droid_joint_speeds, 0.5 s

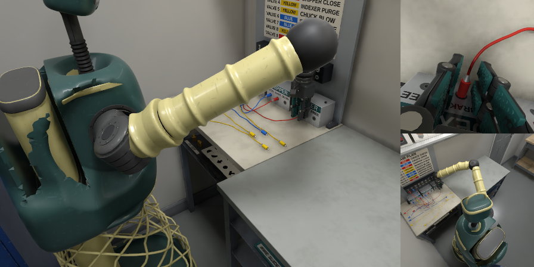R joints 121 26 46 93 -61 -63 48, 806 -123 918, 1 0 -100, -2 100 0, 24. Torso joints 577. Base. Camera -24 -911 1585, 35 75 -56, 88 -47 -9

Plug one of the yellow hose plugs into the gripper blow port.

[0.18, 0.01, -0.01, 0.11, 0.09, -0.05, 0.41, 0.79, 0.002, 0.000, 0.000, 0.000]
